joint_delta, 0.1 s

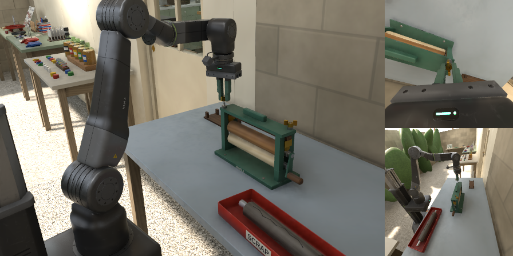R joints -12 31 65 0 84 -3, 594 45 215, 1 0 -100, -25 97 0, 15. Torso joints 343. Base. Camera -256 -797 619, 59 71 -40, 75 -66 -6

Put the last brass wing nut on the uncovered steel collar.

R500501507500492580485
